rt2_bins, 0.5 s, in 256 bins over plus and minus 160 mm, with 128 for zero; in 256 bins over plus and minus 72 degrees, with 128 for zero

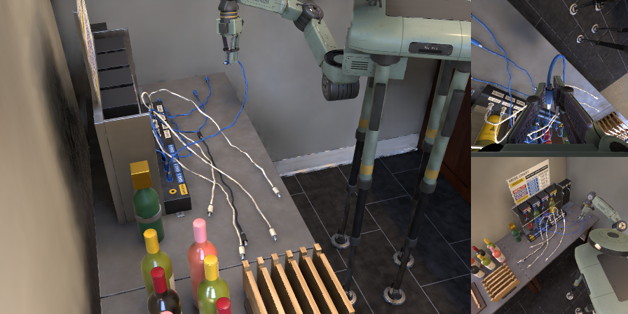R 647 -69 1030, -8 28 -96, -93 32 17, 14. Base. Camera 208 1604 1924, 20 -76 -62, -97 -23 -3

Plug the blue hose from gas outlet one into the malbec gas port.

0 128 128 128 128 128 128 255 196 70 136
